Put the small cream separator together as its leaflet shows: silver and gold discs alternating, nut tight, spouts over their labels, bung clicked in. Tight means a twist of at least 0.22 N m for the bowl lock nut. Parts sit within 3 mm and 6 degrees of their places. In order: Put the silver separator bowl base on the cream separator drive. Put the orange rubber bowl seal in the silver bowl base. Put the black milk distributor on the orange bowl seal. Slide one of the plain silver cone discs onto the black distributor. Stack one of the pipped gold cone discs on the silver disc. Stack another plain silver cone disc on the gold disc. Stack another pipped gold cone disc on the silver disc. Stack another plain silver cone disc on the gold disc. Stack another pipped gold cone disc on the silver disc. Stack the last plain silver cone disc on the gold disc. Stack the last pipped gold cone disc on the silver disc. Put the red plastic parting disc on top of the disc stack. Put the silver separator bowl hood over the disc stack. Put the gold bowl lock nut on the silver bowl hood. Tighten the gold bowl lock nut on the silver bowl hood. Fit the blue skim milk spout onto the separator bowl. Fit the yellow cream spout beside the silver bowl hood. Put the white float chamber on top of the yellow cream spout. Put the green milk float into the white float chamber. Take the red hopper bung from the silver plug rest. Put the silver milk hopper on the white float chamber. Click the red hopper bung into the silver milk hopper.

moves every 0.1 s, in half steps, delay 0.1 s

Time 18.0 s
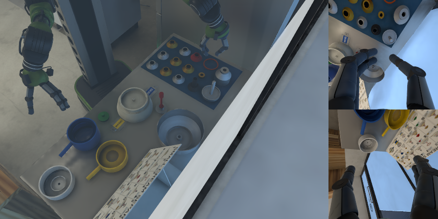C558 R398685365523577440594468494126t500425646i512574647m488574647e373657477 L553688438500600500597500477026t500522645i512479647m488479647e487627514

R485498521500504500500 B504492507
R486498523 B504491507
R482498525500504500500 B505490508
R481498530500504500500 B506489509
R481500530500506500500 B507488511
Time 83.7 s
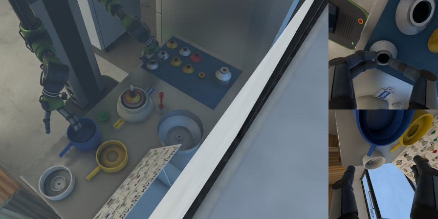C558 R398724365523576440594468495126t500425646i512574647m488574647e357698468 L485758488501600499599499484022t500519628i512480630m488481630e418697561

L484420444t500499500
L477408425
L472404407
L469404402t500498500i500502500
L469410398t500498499m500502499
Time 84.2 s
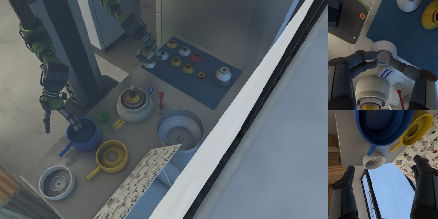C558 R398724365523576440594468495126t500425646i512574647m488574647e357698468 L481739472501600499599499484022t500519629i512480630m488481630e427699552

L468412394t500497499i500502499
L468418392t500498499i500502499
L467420390
L465426388500498502500
L464430384
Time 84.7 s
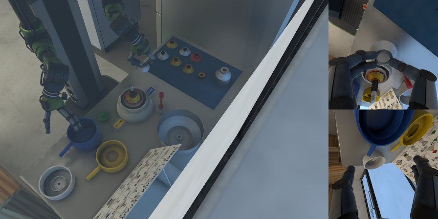C558 R398724365523576440595468495126t500425646i512574647m488574647e357698468 L474722448501600499599499484022t500519629i512480631m488481630e434698528

L464440382
L466450384
L468466396
L473478409
L478492433
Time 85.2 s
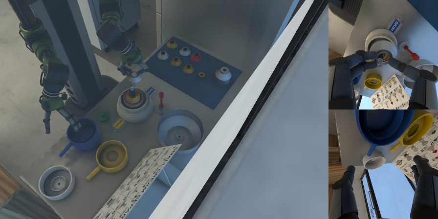C558 R398724365523576440594468495126t500425646i512574647m488574647e357698468 L467712424500600500599500485022t500519629i512480631m488481630e436690505

L484498454m500501500
L492502477
hold
hold
hold
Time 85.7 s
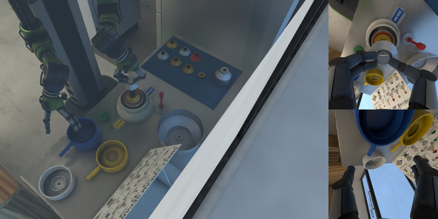C558 R398724365523576440594468495126t500425646i512574647m488574647e357698468 L465712417500600500599500485022t500519629i512480631m488481631e436688500

hold
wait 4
L498520502497500496500
L496544503497500494500
L494570503
L496578503
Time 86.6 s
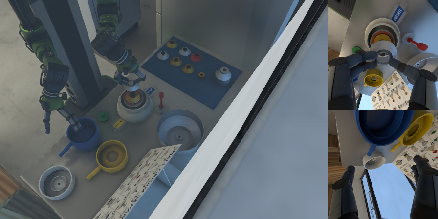C558 R398724365523576440594468495126t500425646i512574647m488574647e357698468 L465718417502600499599497485022t500519629i512480631m488481631e435689502

L498580502
L500574502
L500562502
L500546502i500501500
L498528502t500499500i500501500m500501500
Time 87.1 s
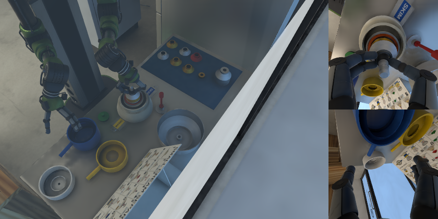C558 R398724365523576440594468495126t500425646i512574647m488574647e357698468 L465733417503600499599497485022t500519629i512480631m488481631e435690505

L498514502t500501500i500499500m500499500
Lt500502500i500498500m500498500
Lt500504500i500496500m500496500
Li500497500
hold
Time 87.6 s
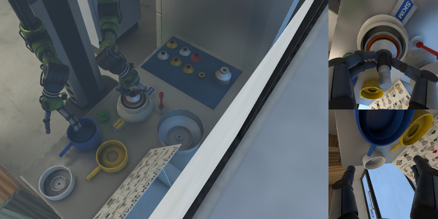C558 R398724365523576440594468495126t500425646i512574647m488574647e357698468 L465735417503600498599497485029t500523629i512477631m488478631e435691506

hold
hold
Lt500501501
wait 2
L501480504
L501456504t500503500i500498500m500497500
L501422506
L504400510
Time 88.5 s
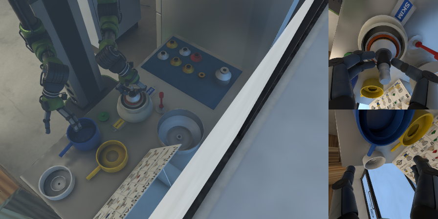C558 R398724365523576440594468495126t500425646i512574647m488574647e357698468 L465731417503600498599497485033t500526630i512476631m488476631e435690505

L519400531
L538422556
L557464586
L570498602
L576528611502498502500
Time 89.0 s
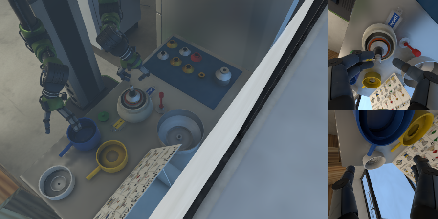C558 R398724365523576440594468495126t500425646i512574647m488574647e357698468 L472715427502600498599497485036t500527630i512474631m488474631e437693511

L576542611
L573552607
L573556605
L572560603
L570562604
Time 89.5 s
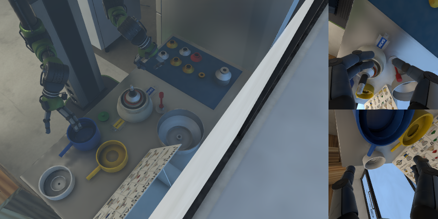C558 R398724365523576440594468495126t500425646i512574647m488574647e357698468 L488725450501600499599498486036t500527630i512474631m488474631e437698530

L570562604
L570562604500500500500
L570562604
L570562602502498500500
L570560602502498500500
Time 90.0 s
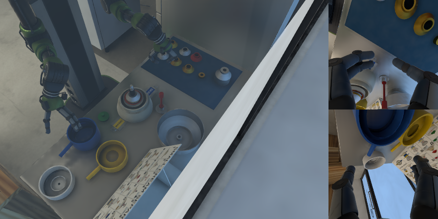C558 R398724365523576440594468495126t500425646i512574647m488574647e357698468 L504739472501600499599499485036t500527630i512474631m488474631e432699542

L567554598
L560546589
L551534577
L538524558
L527514542
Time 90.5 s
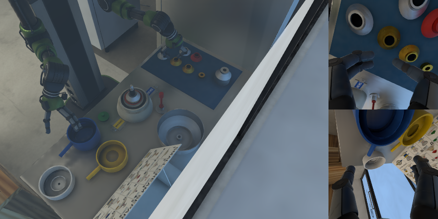C558 R398724365523576440594468495126t500425646i512574647m488574647e357698468 L517749491500600499599500486036t500527630i512474631m488474631e430699545

L514506524
L506502511
hold
hold
hold
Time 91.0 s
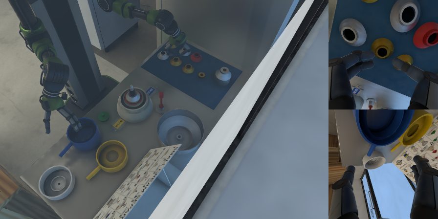C558 R398724365523576440594468495126t500425646i512574647m488574647e357698468 L520751495501600500599499486036t500527630i512474631m488474631e429699545

hold
hold
L498498500
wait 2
L498518500
L498536500
L498550500
L498546500
L498530500500500500500
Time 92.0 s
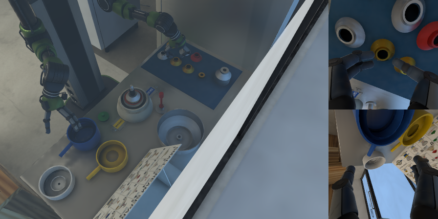C558 R398724365523576440594468495126t500425646i512574647m488574647e357698468 L519757495501600500599499486036t500527630i512474631m488474631e429699545

L498514500
hold
Lt500495500i500505500m500505500
hold
Lt500495500i500505500m500505500
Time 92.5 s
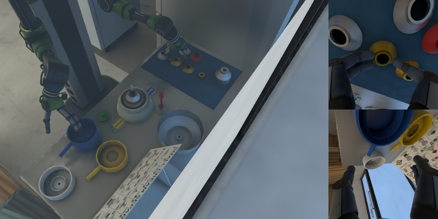C558 R398724365523576440594468495126t500425646i512574647m488574647e357698468 L519760495500600500599500486032t500525630i512476631m488476631e429699545

Lt500495500i500500499m500506500
Lt500495500i500498500m500505500
Lt500500499m500505500
Lt500498499i500502500m500502499
Lt500497498i500504499m500503498
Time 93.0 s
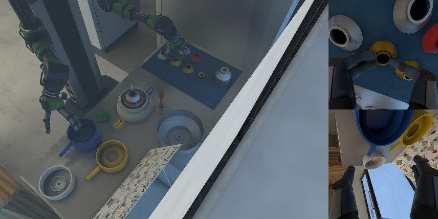C558 R398724365523576440594468495126t500425646i512574647m488574647e357698468 L519759495501600500599499486025t500521629i512477631m488481632e429699545

hold
Li500503499m500503498
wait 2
L498496502t500498500
L498490500
L490472488t500499500m500502499
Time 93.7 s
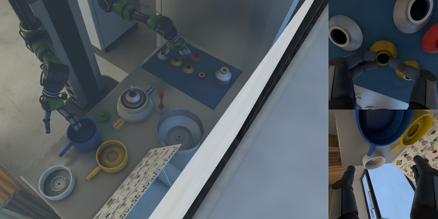C558 R398724365523576440594468495126t500425646i512574647m488574647e357698468 L519759495501600500599499486022t500519629i512480630m488481631e429699545

L479454471
L460436446i500501500
L447428428t500498499
L439426413
L434428410i500502500
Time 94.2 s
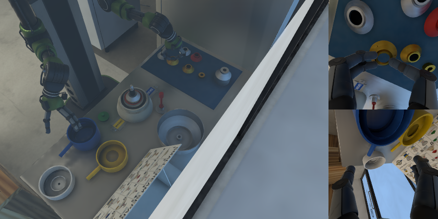C558 R398724365523576440594468495126t500425646i512574647m488574647e357698468 L511747483501600500599499486022t500519629i512480630m488481630e430699544

L434432408t500497499
L431432406i500502499
L431434404
L431434404m500502500
L431438404t500497498
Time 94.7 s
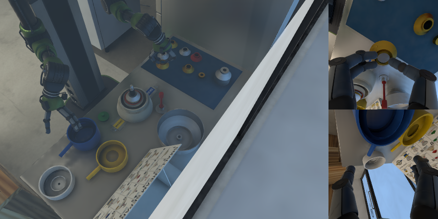C558 R398724365523576440595468495126t500425646i512574647m488574647e357698468 L497732463501600500599499486022t500519629i512480631m488481631e435699536

L431438404498502502500
L429440404
L429440402t500498499
L429442402
L428444401
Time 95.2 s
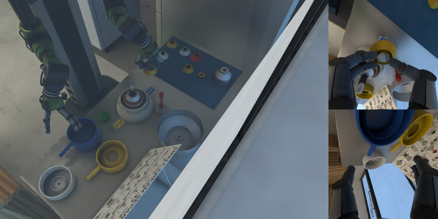C558 R398724365523576440595468495126t500425646i512574647m488574647e357698468 L482720441501600499599499486022t500519629i512480631m488481631e438696520

L431450402
L431456406
L439466417
L448478432
L463492451
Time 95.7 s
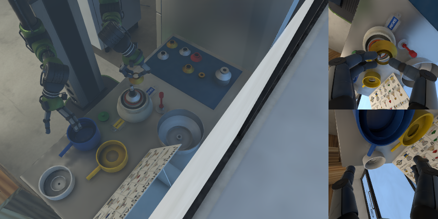C558 R398724365523576440594468495126t500425646i512574647m488574647e357698468 L468711422500600500599499486022t500519629i512480631m488481631e437689503

L475504470
L487508486
hold
hold
hold
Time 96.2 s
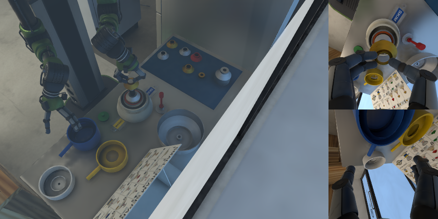C558 R398724365523576440594468495126t500425646i512574647m488574647e357698468 L465712417500600499599500486022t500519629i512480631m488481631e436688500

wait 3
L501498504
hold
hold
L498520502498500498500
L496544503495500495500
L496566503
L496574503
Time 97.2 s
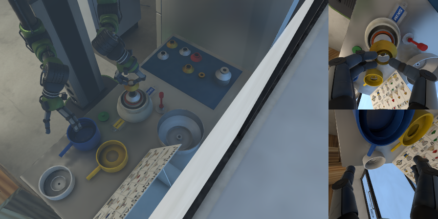C558 R398724365523576440594468495126t500425646i512574647m488574647e357698468 L465718417502600498599498486022t500519629i512480631m488481631e435689503

L498574502
L498572502
L501560504
L500544502m500501499
L498526502t500499500i500501500m500501500
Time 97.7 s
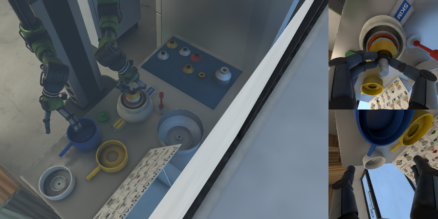C558 R398724365523576440594468495126t500425646i512574647m488574647e357698468 L465732417502600497599497486022t500519629i512480631m488481631e435691506

L499512504t500501500i500499500m500499500
Lt500502500i500498500m500498500
Lt500504500i500496500m500496500
Li500497500
Lm500497500
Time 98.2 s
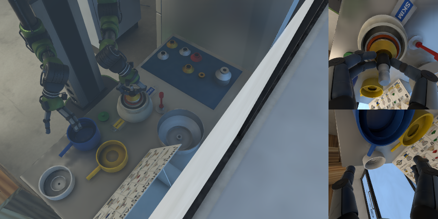C558 R398724365523576440594468495126t500425646i512574647m488574647e357698468 L465734417502600497599497486028t500523629i512477631m488478631e435691506

hold
hold
Lt500501501
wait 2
L500480502m500500499
L500458502t500503500i500498500m500498499
L501422506
L505402515i500498500
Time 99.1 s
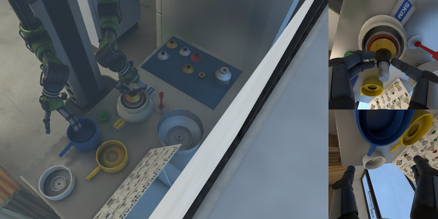C558 R398724365523576440594468495126t500425646i512574647m488574647e357698468 L465730417502600497599497486033t500526630i512476631m488476630e435691505

L516408544
L529434574m500499500
L540474605502502502500
L549506620
L549530624
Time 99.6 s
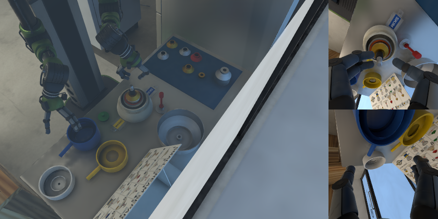C558 R398724365523576440594468495126t500425646i512574647m488574647e357698468 L470716430502600497599498485036t500527630i512474631m488474630e436694515

L549544624
L547552620502500500500
L547556620
L546558618
L546560618502502500500
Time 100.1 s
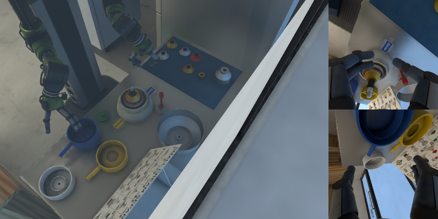C558 R398724365523576440594468495126t500425646i512574647m488574647e357698468 L481726456501600498599498485036t500527630i512474631m488474630e433699538

L544562616
L544562616
L544562618502500500500
L546560618
L546558616
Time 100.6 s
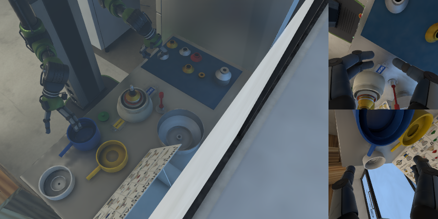C558 R398724365523576440594468495126t500425646i512574647m488574647e357698468 L491739481501600499599499484036t500527630i512474631m488474630e422698554

L543552610
L537544599
L533534586502502500500
L525524567
L518514548
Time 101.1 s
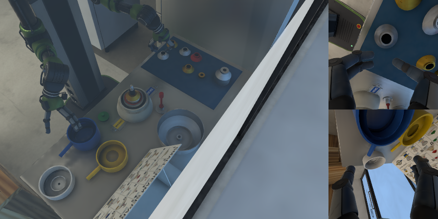C558 R398724365523576440594468495126t500425646i512574647m488574647e357698468 L499749502500600499599500483036t500527630i512474631m488474630e412697557

L509506527
hold
hold
hold
hold
hold
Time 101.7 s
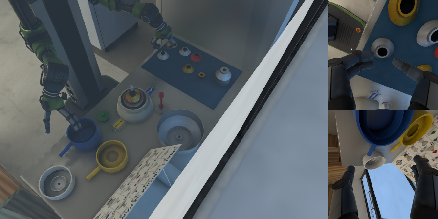C558 R398724365523576440594468495126t500425646i512574647m488574647e357698468 L501751507500600500599500483036t500527630i512474631m488474630e411696556

hold
L498500500
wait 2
L498520500
L498538500
L498550500
L500546500
L500530502
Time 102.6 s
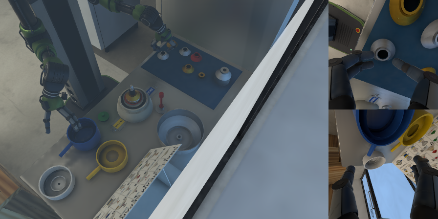C558 R398724365523576440594468495126t500425646i512574647m488574647e357698468 L501757507500600500599500483036t500527630i512474631m488474630e411696556

hold
hold
L498500500t500495500i500505500m500504500
Lm500505500
Lt500495500i500505500
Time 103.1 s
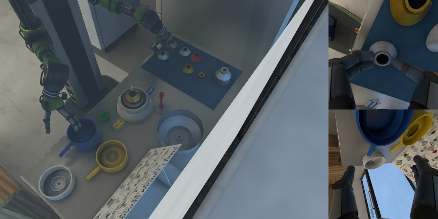C558 R398724365523576440594468495126t500425646i512574647m488574647e357698468 L501760507500600500599500483033t500525630i512476631m488475630e411696556

Lt500495500i500499500m500505500
Lt500500499m500505500
Lm500505500
Lt500498499i500502499m500501499
Lt500495499i500504499m500501499
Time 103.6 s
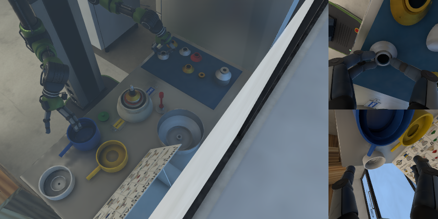C558 R398724365523576440594468495126t500425646i512574647m488574647e357698468 L501760507500600500599500483028t500523629i512476631m488481631e411696556

hold
hold
Lt500497499m500503499
hold
Li500502499
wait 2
L498498502
L498490498
L494472487
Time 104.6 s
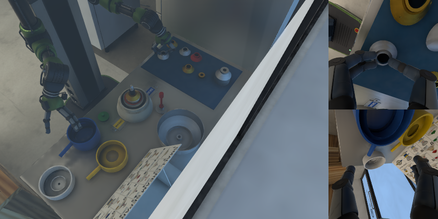C558 R398724365523576440594468495126t500425646i512574647m488574647e357698468 L501759507501600500599499483022t500519628i512479630m488480631e411696556

L486452468
L476436439
L466428419
L459424401
L458426396498498500500
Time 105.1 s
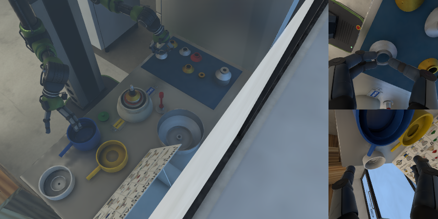C558 R398724365523576440594468495126t500425646i512574647m488574647e357698468 L497748496501600500599499483022t500519629i512480630m488481631e417697557

L455428392
L455432392
L455432390
L455436390
L453438390
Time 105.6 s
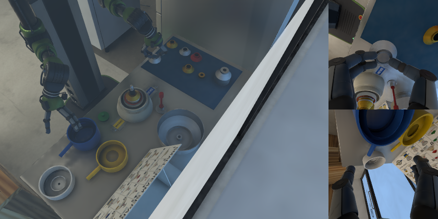C558 R398724365523576440595468495126t500425646i512574647m488574647e357698468 L488733473501600500599499484022t500519629i512480630m488481631e429699547

L453440390500498502500
L453440388
L453442388
L453444388
L453448388t500497498i500501500
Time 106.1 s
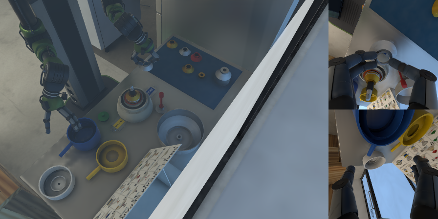C558 R398724365523576440595468495126t500425646i512574647m488574647e357698468 L478721448501600500599499485022t500519629i512480630m488481630e436697525

L453454388
L453460390
L459472401
L466482417
L474492440
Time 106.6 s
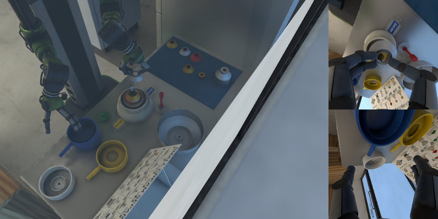C558 R398724365523576440594468495126t500425646i512574647m488574647e357698468 L468712425500600500599500485022t500519628i512479630m488480631e437690504

L481498459
L490500479
hold
hold
hold
